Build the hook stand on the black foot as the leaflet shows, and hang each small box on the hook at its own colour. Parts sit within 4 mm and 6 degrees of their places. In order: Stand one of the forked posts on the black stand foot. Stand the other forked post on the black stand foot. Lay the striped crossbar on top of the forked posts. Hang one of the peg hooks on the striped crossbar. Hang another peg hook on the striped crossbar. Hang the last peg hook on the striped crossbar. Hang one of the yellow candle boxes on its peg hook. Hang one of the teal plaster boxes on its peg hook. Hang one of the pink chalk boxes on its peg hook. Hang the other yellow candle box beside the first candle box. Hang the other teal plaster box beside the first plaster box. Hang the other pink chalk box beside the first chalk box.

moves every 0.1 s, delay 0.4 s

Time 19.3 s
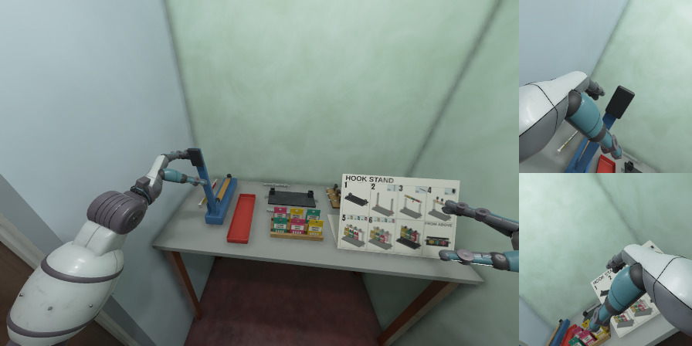C532 R610578318429523567562474574119t521486652i530630654m506630655e608646175 L444576382569533564553537424119t521513652i530370654m506370654e379640246 E507531

hold
L498503495
L496508488
L492515477
L489521468
L487525462
L487528461500500501500
L494532464501501504500
L503537469502503507500e493492449
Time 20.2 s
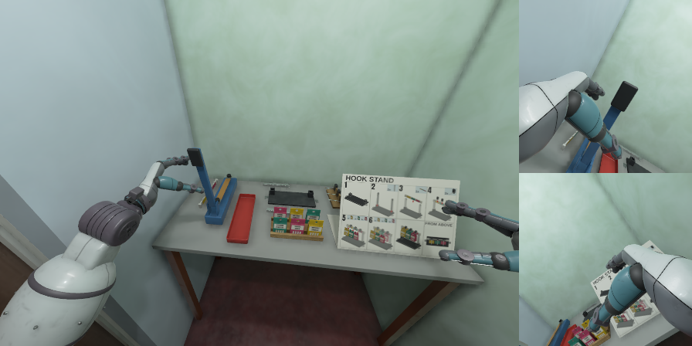C532 R610578318429523567562474574119t521486652i530630654m506630655e608646175 L441581375569533564553537424119t521513652i530370654m506370654e377641238 E507531

L514542478503504511500e493491462
L525543488504506514500e496494479
L531542492504507516500e498497491
L532539492504507517500e497497495
L531534489505506517500e496496496
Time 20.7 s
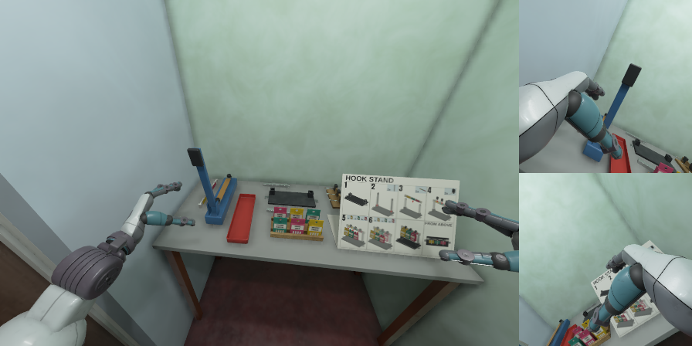C532 R610578318429523567562474574119t521486652i530630654m506630655e608646175 L439598356568537563548543423119t521514652i530370654m506370654e375641209 E507531

L531527485506506517500e495495497
L530523482506507517500e494495496
L529520480506507517500
L529519480507507517500
L531521481507507517500
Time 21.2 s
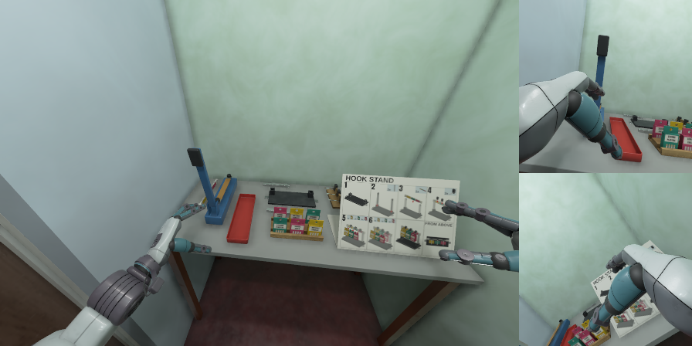C532 R610578318429523567562474574119t521486652i530630654m506630655e608646175 L455619350561551560524561424119t521514652i530370654m506370654e375640201 E507531

L533524483507507516500
L535527485508507516500
L535528487508507515500
L534527489507506514500
L527522490505505511500
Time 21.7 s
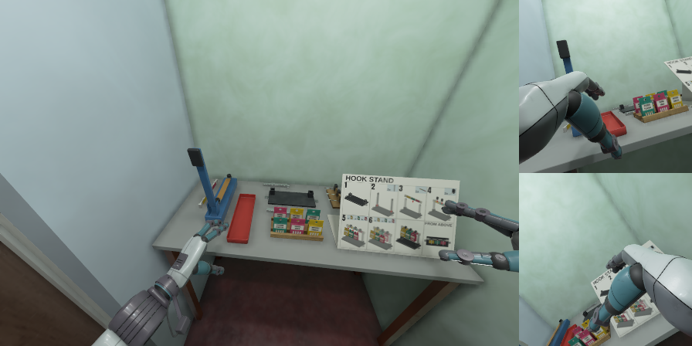C532 R610578318429523567562474574119t521486652i530630654m506630655e608646175 L471631340550561561493573432119t521514652i530370654m506370654e375639199 E507531

L518514490503504507500
L509506493502502503500
L503502497
hold
hold
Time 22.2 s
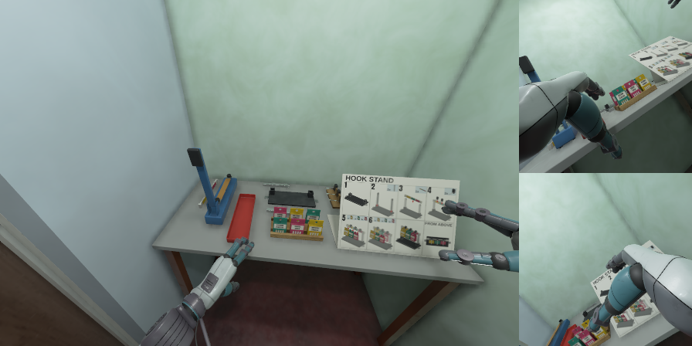C532 R610578318429523567562474574119t521486652i530630654m506630655e608646175 L487644333541564565468577444119t521514652i530370654m506370654e381643199 E507531

hold
R500496500e504495497 L500497501
R500488500501500500500e510483492 L500489501e502493500
R500479499e513472489 L501479501501500500500e505486498
R500473499501500500500e513467490 L501472501e506482498
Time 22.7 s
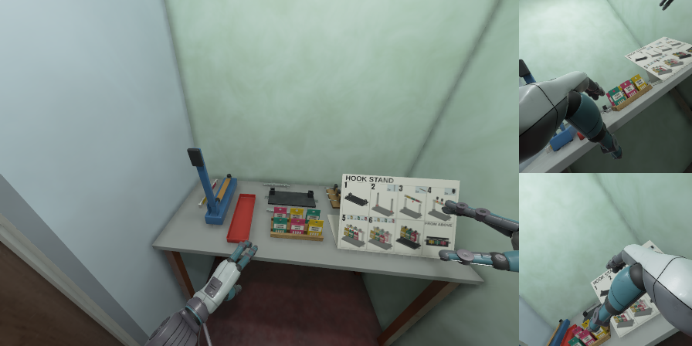C532 R610578318429523567562474574119t521486652i530630654m506630655e608646175 L489645332540564565466577446119t521514652i530370654m506370654e382644198 E507531

R500469499e514466493 L500468502501500500500e505480499
R500472500e511469494 L499471502e504480499
R500477500e506472495 L500477501e504480498
R500479500500500500500e504474494 L500480500500500500500e504480497
R500479499e505474494 L500479499e503480497
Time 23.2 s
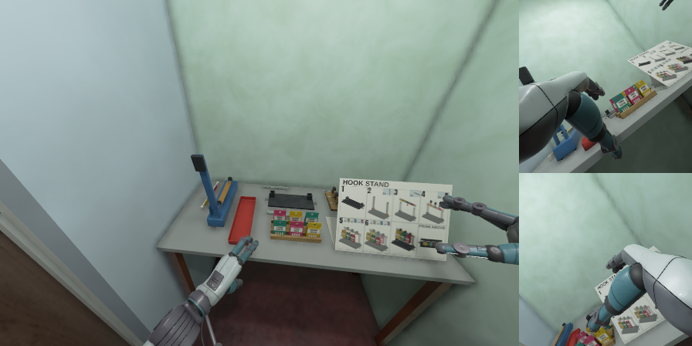C532 R611576322429521567562472574119t521486652i530630654m506630655e613645176 L489644337541563566466578447119t521514652i530370654m506370654e384647202 E507531

R500481499e506474493 L500481499e502481497
R500486500e507474492 L500486498499500500500e503483496
R500494501498500500500e506476490 L500494497498500500500e504484494
R501504501e507483490 L499503497497500501500e503491494
R500506501e505492493 L500505498
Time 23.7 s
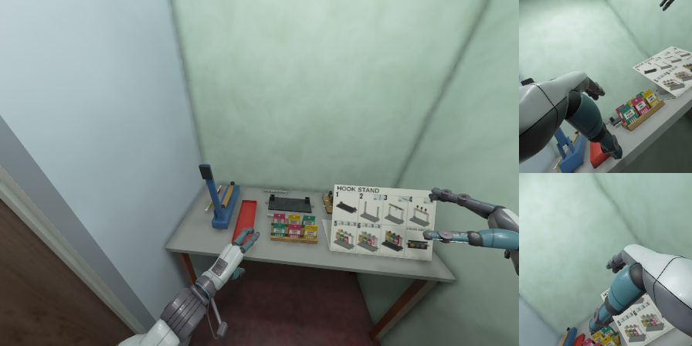C532 R612577331429521567562472574119t521486652i530630654m506630655e619644183 L490645347541562567466578448119t521514652i530370654m506370654e387651211 E507531

Re504498498 L500506498
R500494500500500499500
hold
B500500501
B502499507
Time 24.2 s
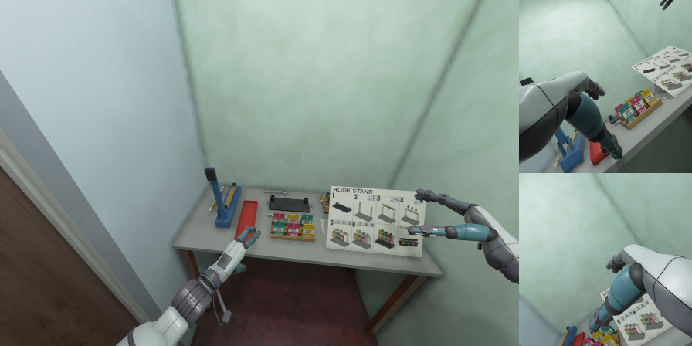C532 R613585340429522567562474574119t521486652i530630654m506630655e623641187 L491653354540565564466576445119t521514652i530370654m506370654e390653217 E507531

B504499519
B507498533
B510497546
L500500502 B513496556
B515495565
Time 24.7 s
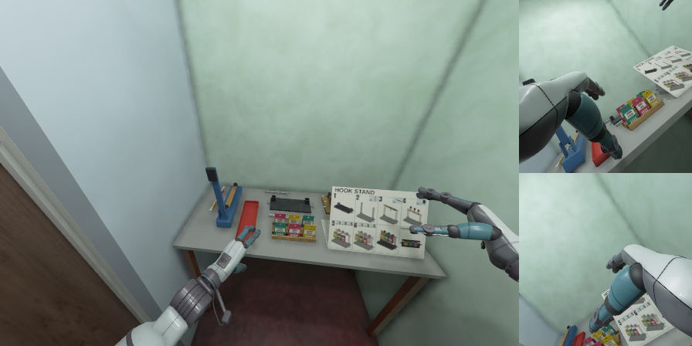C532 R613583340429523567561474574119t521486652i530630654m506630655e624640186 L491651353540564565466576445119t521514652i530370654m506370654e390653217 E507531

B516495571
B517495575
B517495575
B516496573
B515496568
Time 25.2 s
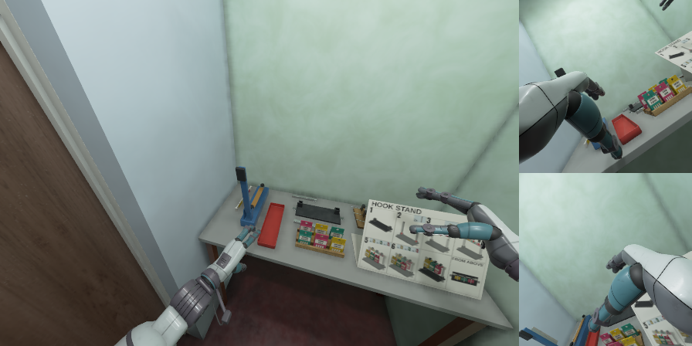C532 R613583340429523567561474574119t521486652i530630654m506630655e623640182 L491651353540565565466576445119t521514652i530370654m506370654e389653219 E507531

B514496561
B511496551
B509497540
B506498527
B503499514
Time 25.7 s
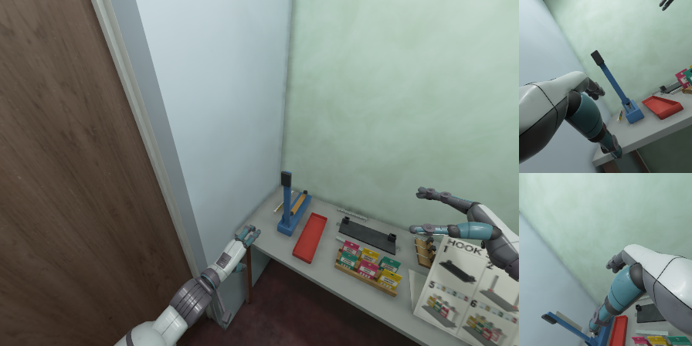C532 R613583340429523566561474575119t521486652i530630654m506630655e623640183 L491651353541565565466576445119t521514652i530370654m506370654e389652218 E507531

hold
hold
hold
R500500500
hold
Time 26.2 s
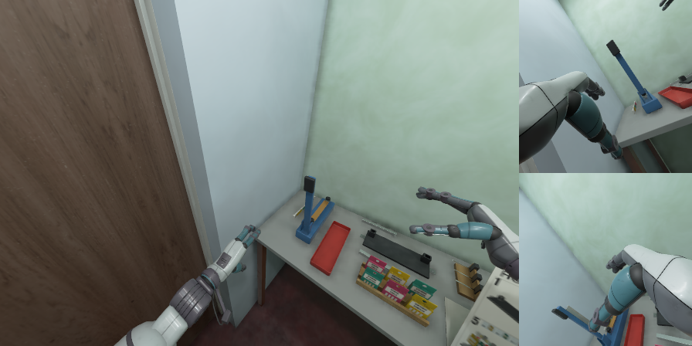C532 R613583340429523567561474575119t521486652i530630654m506630655e624640186 L491651353541565565466576445119t521514652i530370654m506370654e389652216 E507531

hold
hold
hold
E496500
E477501
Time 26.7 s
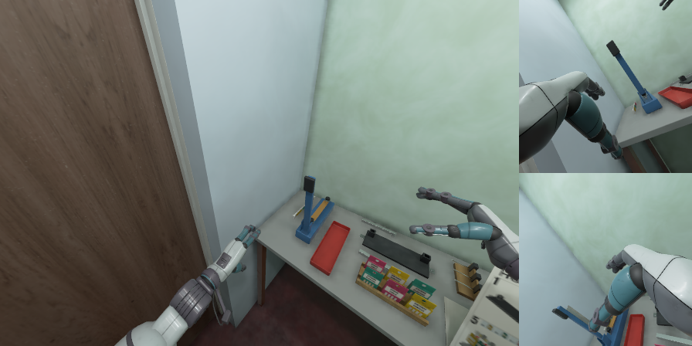C532 R613583340429523567561474574119t521486652i530630654m506630655e624640186 L491651353540564565466576445119t521514652i530370654m506370654e390653216 E507531

E446502
E412504
E388505
E380505
E390505
E417503
hold
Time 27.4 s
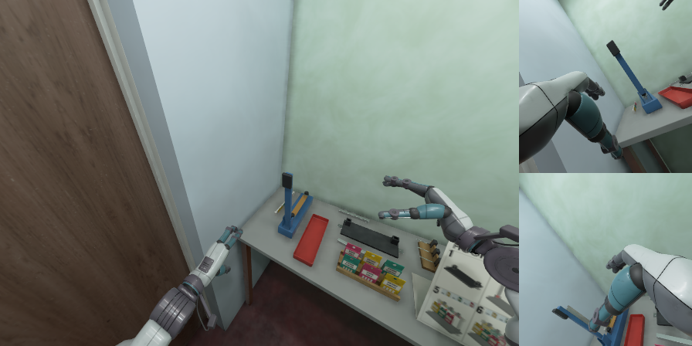C532 R591583358418523553547474584119t521486652i530630654m506630655e629640209 L469650350528564571476576440119t521514652i530370654m506370654e394652197 E497532

hold
hold
hold
hold
hold
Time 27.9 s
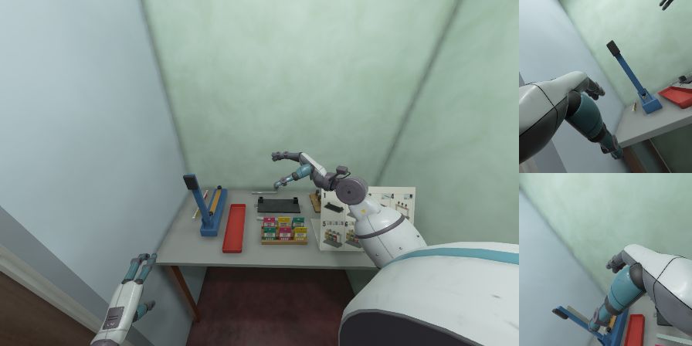C533 R513582386403523505498474596119t521486652i530630654m506630655e621640276 L412650317489564576509576436119t521514652i530370654m506370654e423652147 E466533

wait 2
Ri498500500m500484500
Ri495500500m500452488
Ri493500499m502432459
Ri494500499m503446442
Rm503475454
hold
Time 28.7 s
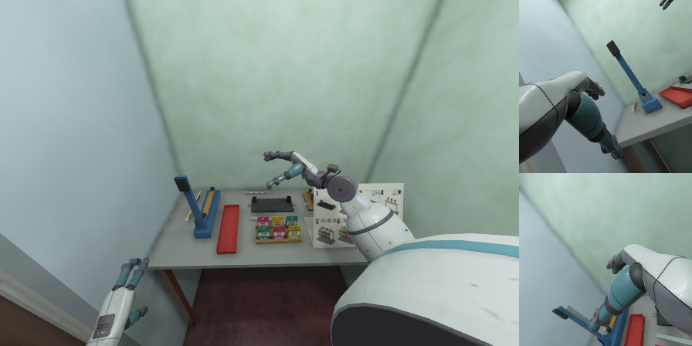C533 R509582386403523502496474596118t521486652i529630654m506620655e620640279 L410650315487564575511576436119t521514652i530370654m506370654e425652145 E465533

Rm500499494
hold
hold
hold
hold
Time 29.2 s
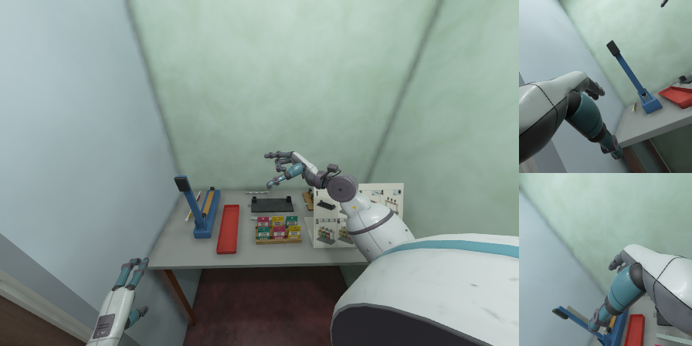C533 R509582386403523502496474596085t522486652i522629653m509555594e620640279 L410650315487564575511576436119t521514652i530370654m506370654e425652145 E465533

hold
R499499500500500501500
R497496501500500503500
R494491503500499505500e498499507
R491487504499499507500e500497510
R489483504499498510500e497499512
R488480505499498512500e494500513
R486476506498498514500e493500516
R486471507498498517500e492499518
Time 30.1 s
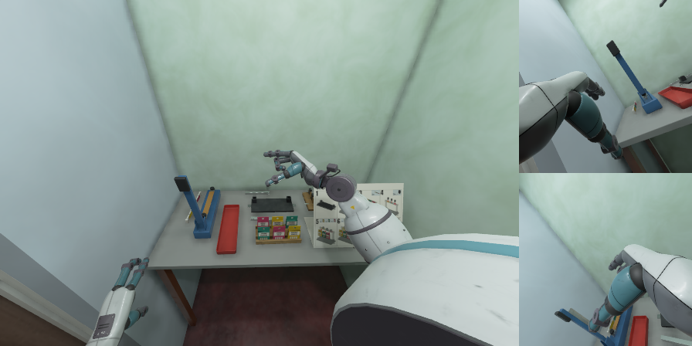C533 R508580386402519502497474596085t521486652i522629653m508555593e619640280 L410650315487564575511576437119t521514652i530370654m506370654e425652145 E465533

R485471508497497519500e491499520
R486466509497496521500e489498522
R488465510496496522500e488497524
R490464511495496524500e488496525
R491466512494496525500e488496526
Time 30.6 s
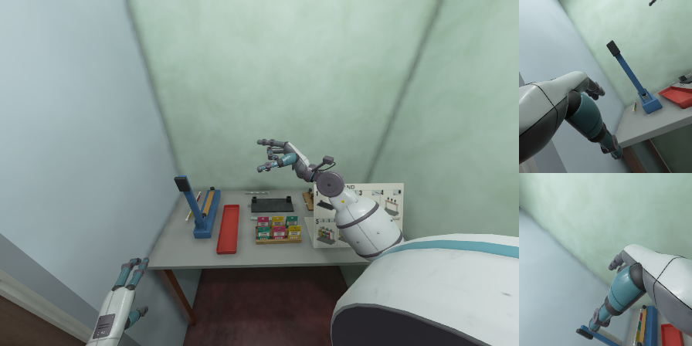C533 R501567389400496498499476597085t521486652i522629653m508555593e616639288 L410650315487565575511576436119t521514652i530370654m506370654e426652145 E465533

R494465513493495526500e487494528
R497466514493494526500e486493528
R501468517492495527500e484492528
R503472519492495528500e484491528
R505477521491495528500e485488528
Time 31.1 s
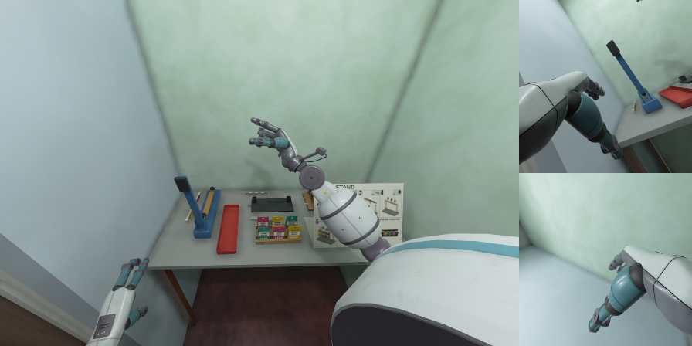C533 R496546394411455492499484599085t521486652i522629653m508555593e611636302 L410650315487564575511576436119t521514652i530370654m506370654e425652145 E465533

R508479522491495527500e487485529
R510483523491495527500e488484529
R512488524491496527500e489482528
R514491524492497526500e490480527
R516495523492498526500e490479526
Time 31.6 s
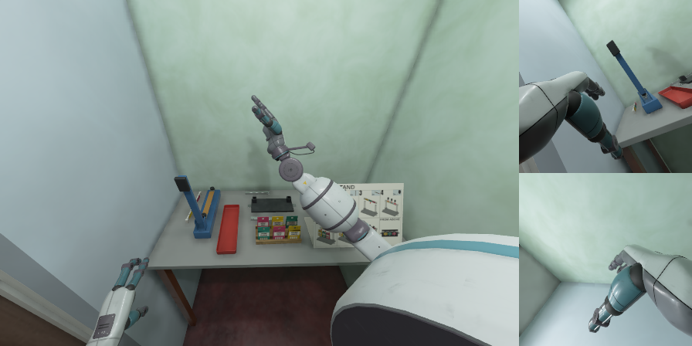C533 R498528403445417493493496600085t521486652i522629653m508555593e604630318 L409650315487564575511576436119t521514652i530370654m506370654e426652145 E465533

R517501523492499525500e491479524
R518503522493500525500e492478523
R520505519494501524500e493477522
R521509517495502523500e494478520
R522511515496503522500e495478518
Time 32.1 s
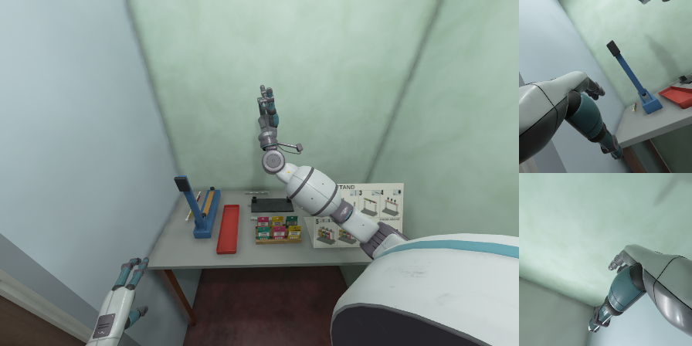C533 R506521415486401502486504599085t521486652i522629653m508555593e599620333 L409650315487564575511577437119t521514652i530370654m506370654e425652145 E465533

R523510513497504521500e495478517
R523512510497505520500e496479515
R522513507498505518500e497480513
R522512505500506517500e497481512
R521512503500507516500e497482510
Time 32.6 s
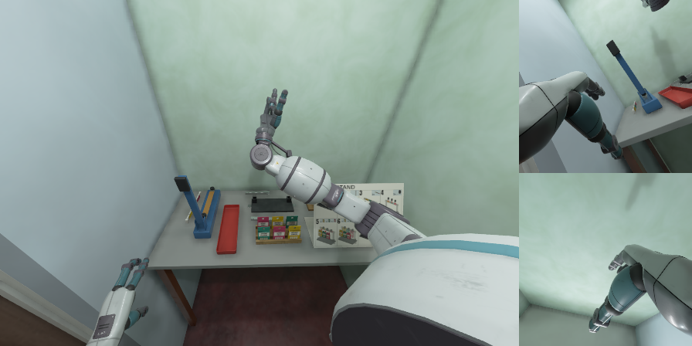C533 R520525426533406512484507598085t521486652i522629653m508555593e597607344 L410650315487564575511576436119t521514652i530370654m506370654e426652145 E465533

R520512501500507514500e498484509
R518510499501506512500e499485508
R516511498501506511500e499488507
R515507497502506510500e498488506
R513506497502505508500e499489504
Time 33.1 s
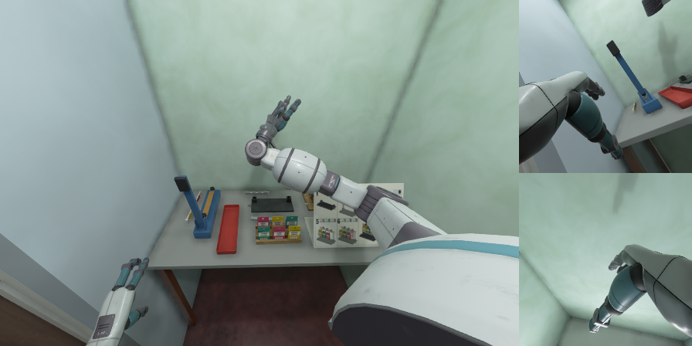C533 R532531430560420510491505599085t521486652i522629653m508555593e596596351 L410650315487564575511576436119t521514652i530370654m506370654e425652145 E465533

R509506498501504507500e499492503
R507505498501504505500e498494503
R505503499501503504500e499496502
R503502499
hold
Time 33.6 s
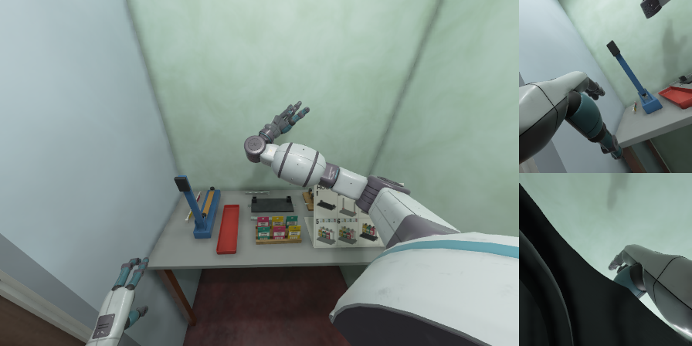C533 R543538429575434500502502600085t521486652i522629653m508555593e596589354 L409650315487564575511577437119t521514652i530370654m506370654e425652145 E465533

hold
hold
hold
hold
hold
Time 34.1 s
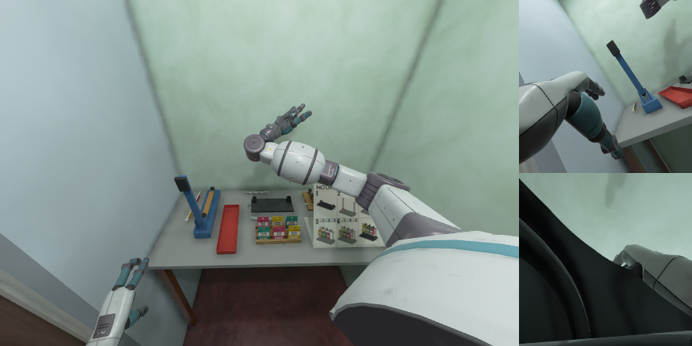C533 R545540428579439496506501600085t521486652i522629653m508555593e596587355 L409650315487564575511576436119t521514652i530370654m506370654e425652145 E465533

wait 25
Re496511498
Re492523494
Re490529492
Re488528491
Re487530491
R500501500e485530490
R500502501e483531489
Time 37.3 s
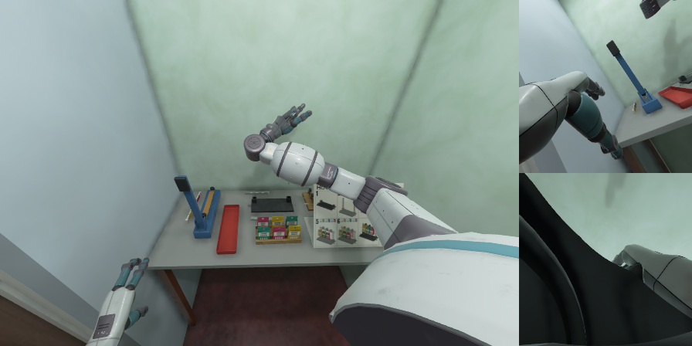C533 R545539428579439496506501600085t521486652i522629653m508555593e594592353 L410650315487565575511576436119t521514652i530370654m506370654e425652145 E465533

Re481530488
R500502500e479530487
Re477530486
Re474529486
Re472528486
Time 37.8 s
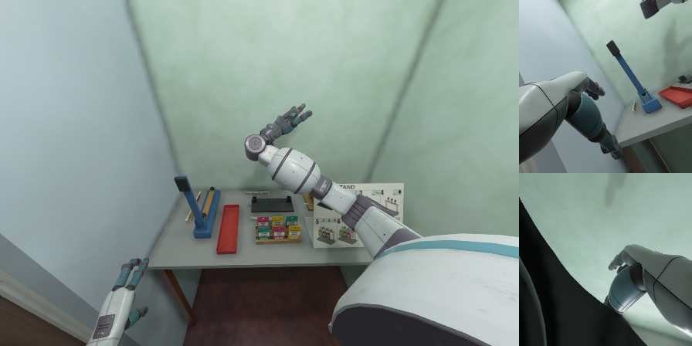C533 R546539428579439496506501600085t521486652i522629653m508555593e586608348 L410650315487564575511576437119t521514652i530370654m506370654e425652145 E465533

R500501500e470527485
Re468526484
Re466523484
Re465521484
R499501500e464520484
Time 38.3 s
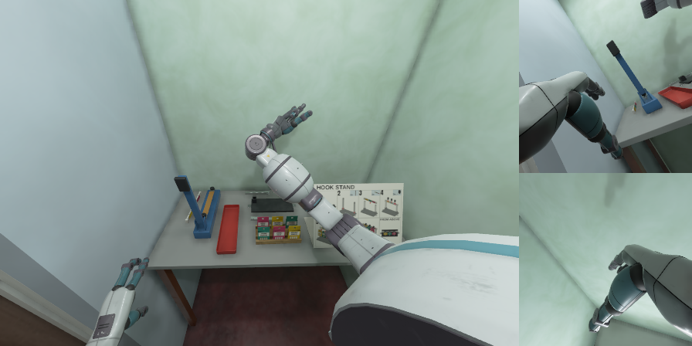C533 R546539428579439496506501600085t521486652i522629653m508555593e573623341 L409650315487564575511576436119t521514652i530370654m506370654e425652145 E465533

Re462518484
Re460515484
R499500500e466510486
Re481506492
hold
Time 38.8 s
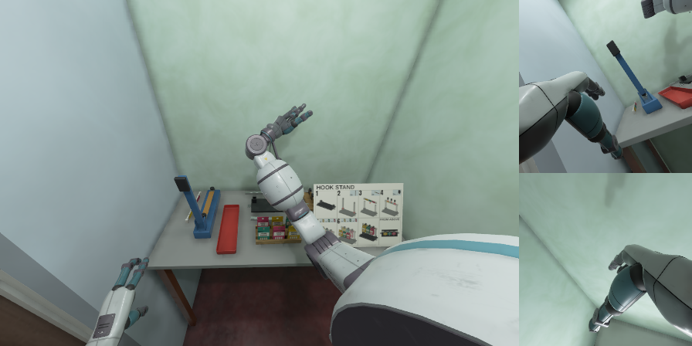C533 R546539428579439496506501600085t521486652i522629653m508555593e555636333 L409650315487564575511576436119t521514652i530370654m506370654e425652145 E465533

hold
hold
hold
hold
hold
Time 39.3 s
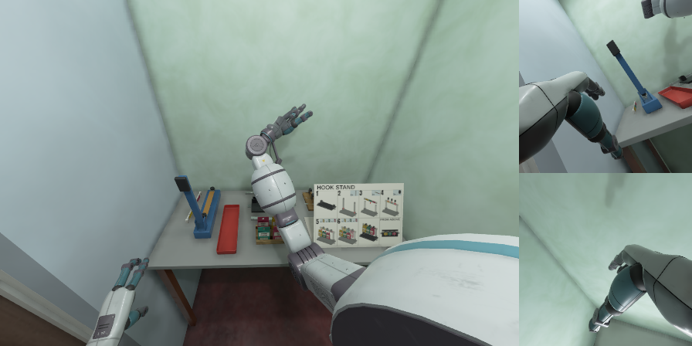C533 R546539428579439496506501600085t521486652i522629653m508555593e542640327 L410650315487565575511576436119t521514652i530370654m506370654e426652145 E465533

hold
hold
hold
hold
hold
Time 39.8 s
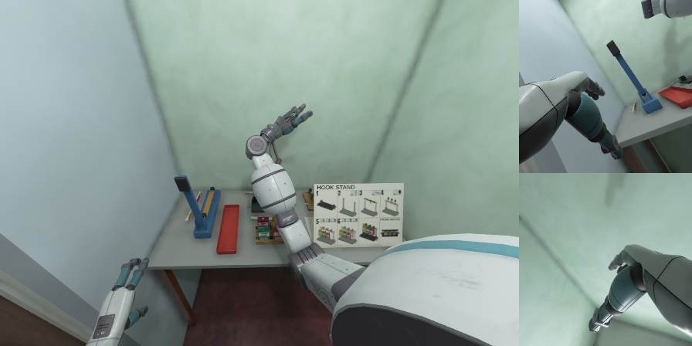C533 R546539428579439496506501600085t521486652i522629653m508555593e541640327 L410650315487564575511576436119t521514652i530370654m506370654e425652145 E465533

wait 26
R499504500500501503500t500502501i500491502
R497509499500501507500t500505501i500487502
R494515498500502512500t500508501i500486501
R492519498500502515500t500511501i500489500
R491521498500502518500t500512501i500490500e470493501
R491523499500503519500i500490500e481490506
R492522499500503519500t500505498i500489500e486489509
R493523499499503520500t500506499i500489500e492489510
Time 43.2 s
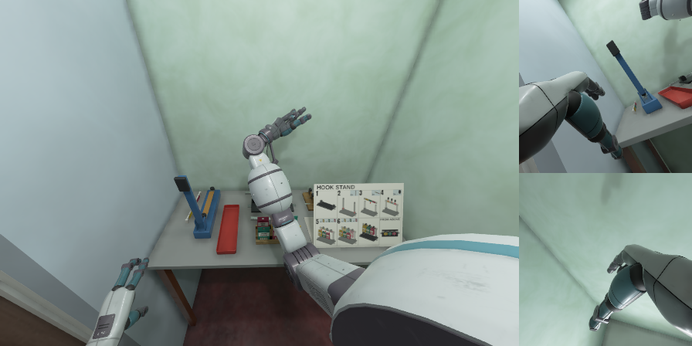C533 R545543427584447495507502600075t522490653i522616655m508555593e535640327 L410650315487564575511576436119t521514652i530370654m506370654e425652145 E465533

R492522498499502520500t500508499i500489500e498489513
R493520498500503520500t499510500i500489500e493489510
R493523498500503520500t500511500i501489500e481492502
R493522498500503520500t500511500i501489500
R492524499500503519500t500511500i501489500
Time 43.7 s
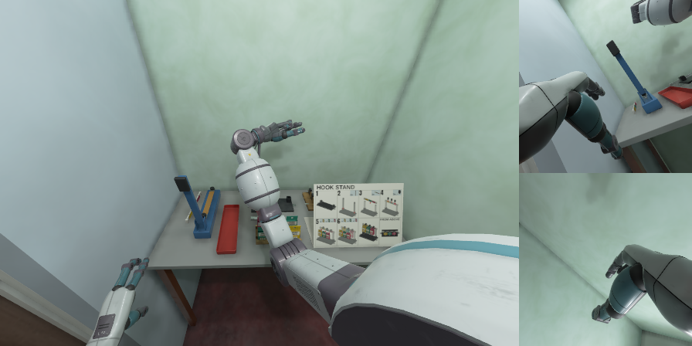C533 R541557427597477491510505599052t522505653i522599654m508555593e526636330 L410650315487565575511576436119t521514652i530370654m506370654e425652145 E465533

R492526501500502519500t500511500i501489500
R493528503500502520500t500510500i501490500
R493531505500503520500t500510500i500496500
R491535508501503519500t500510500i500497500
R490538511501502519500t500511500
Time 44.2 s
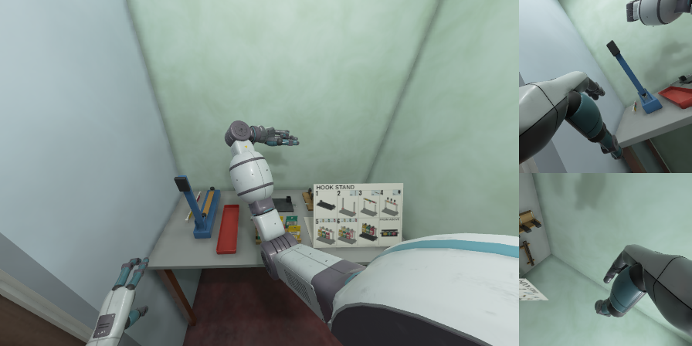C533 R537571426598512486512510599027t521521653i523582655m509555593e517632331 L409650315487564575511576436119t521514652i530370654m506370654e425652146 E465533

R489542514501502519500t500511500
R488545517501502518500t501507498i502491497m500500499
R489546519502502517500t500499500i500499500m500499500
R489546520503502517500t500500501i500502501m500499500
R490543520503502518500t500505499i500498499m500500499
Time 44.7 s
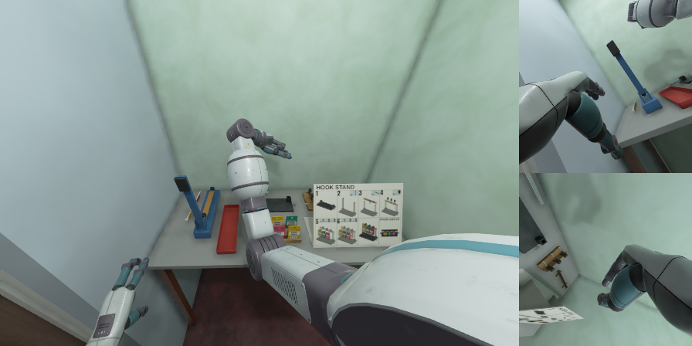C533 R532590429587546482513514598007t521536653i524573655m508555593e506629329 L409650315487565575511576436119t521514652i530370654m506370654e425652145 E465533

R492539518503502519500t502521493i503481492m500500497
R493534516504502519500t500501500i500502501m500501500e500501500
R495530514505502519500t500504499i500499500m500500499e511506502
R497527513505502519500t500498501i499504501m500500496e516508502
R499523512505502519500t499496501i499505501m500500501e521509502
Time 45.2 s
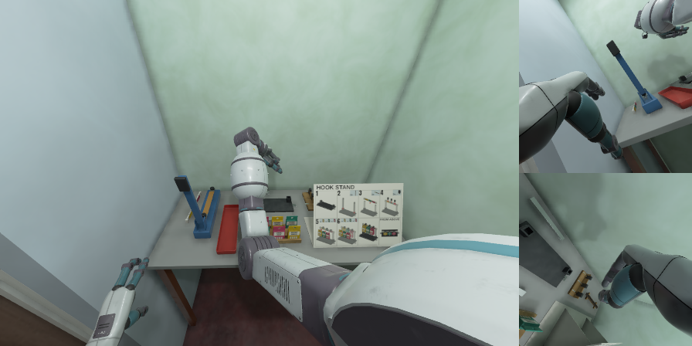C533 R525615439567571480513515598000t522543653i525571654m509554593e500627328 L409650315487564575511576436119t521514652i530370654m506370654e425652145 E465533

R499520510505502519500m500500503e526512501
R500519509505502519500t500497501m500500503e529514500
R500518509505502519500m500500501e530514499
R500518508505502520500e531514497
R500518508505502520500e532515495
